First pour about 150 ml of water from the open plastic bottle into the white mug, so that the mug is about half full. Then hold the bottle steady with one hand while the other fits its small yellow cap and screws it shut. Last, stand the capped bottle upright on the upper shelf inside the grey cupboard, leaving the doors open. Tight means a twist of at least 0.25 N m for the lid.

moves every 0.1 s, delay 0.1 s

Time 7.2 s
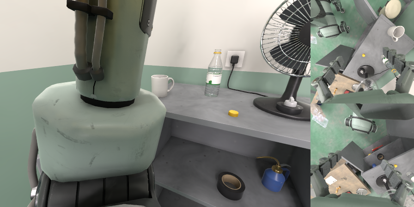C522 R560478259500600500468500595116e547451182 L524470356500600500468500595116e504449283 E572522

hold
E490500
E465501
E433503
E411504
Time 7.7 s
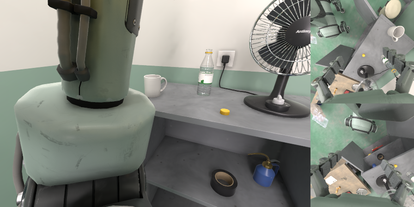C522 R557478263500600500461500592116e551451186 L514469357500600500461500592116e500449283 E567522

E408504
E427503
hold
hold
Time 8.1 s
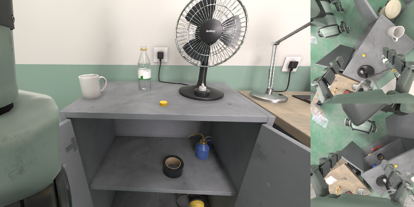C523 R540478282500600500429500571116e563451207 L465469352500600500429500571116e479448279 E545523

hold
hold
hold
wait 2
L501508510504499497500e508501500
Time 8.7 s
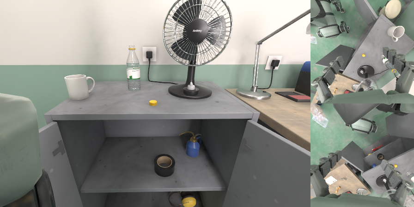C523 R539477282500600500428500569116e563451208 L462469352500600500428500569116e478448278 E544523

L502517521509497495500e517503501
L503526532514495492500e524506502
L503531540517494490500e528508504
L502534543519494490500e530510508
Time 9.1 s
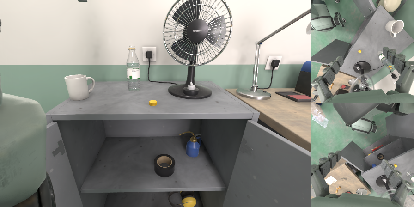C523 R539477282500600500428500569116e563451208 L463476360507599512425497566116e484450279 E544523

L502535544519493489500e530512511
L503536543519493489500e530514515
L503536543519494489500e523512515
L503537542519495489500
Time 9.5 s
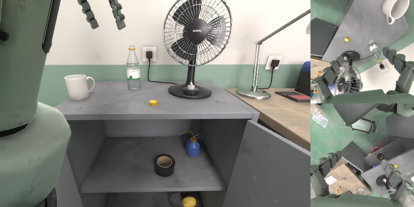C523 R539477282500600500428500569116e563451208 L464492379520590540418494557116e497455285 E544523

L502538541518495488500
L502539540517495487500
L503540539516496487500
L503539537515496488500e490505526
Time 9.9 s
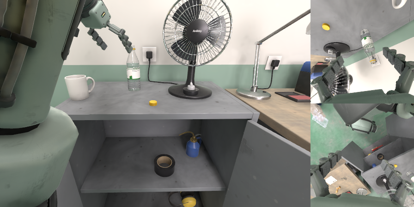C523 R539478282500600500428500569116e563451208 L465510399533568565412496548116e495456293 E544523

L503536535515496489500e491509530
L502529528512497492500
L501519518508498494500
L501509509
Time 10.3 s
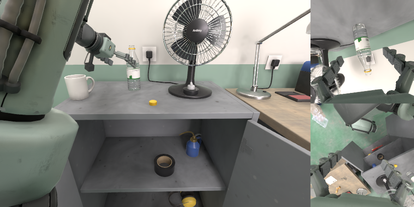C523 R539477282500600500428500569116e563451208 L465523411537551577410499544116e491459302 E544523

L501503503502499499500
hold
hold
L505504506
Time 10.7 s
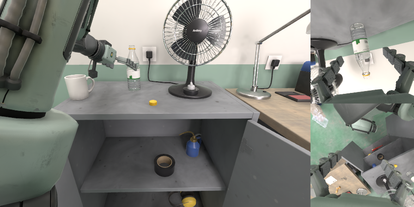C523 R539477282500600500428500569116e563451208 L466525414537547580409500542116e490459304 E544523

L509509512499500500470
L512513518
L512513521
L511514522
